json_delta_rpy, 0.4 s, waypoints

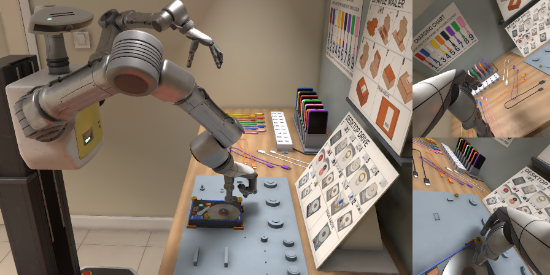R 604 -128 51, 3 2 -100, 83 56 4, 11, tips 17 32 122, 18 71 123, 7 47 80, -11 43 71. L 451 418 336, 0 0 -100, -100 0 0, 104, tips 9 10 133, 25 -112 135, 6 -113 135, -11 -113 131. Base. Camera 605 -1133 662, -9 92 -38, 100 9 -2

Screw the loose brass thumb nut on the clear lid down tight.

{"right": {"position": {"x": 0.0, "y": -1.0, "z": -1.1}, "rotation": {"roll": -0.3, "pitch": 0.1, "yaw": -27.5}, "grip": 0.00, "thumb": {"thumb_x": 1.6, "thumb_y": 8.6, "thumb_z": 0.0}, "index": {"index_x": 1.3, "index_y": -8.0, "index_z": 0.2}, "middle": {"middle_x": -0.3, "middle_y": 0.5, "middle_z": -0.3}, "ring": {"ring_x": 0.0, "ring_y": 0.0, "ring_z": -0.8}}, "left": {"position": {"x": 0.1, "y": 0.5, "z": -0.2}}, "base": {"forward": 0.1, "left": 0.0, "turn_left": 0.0}}
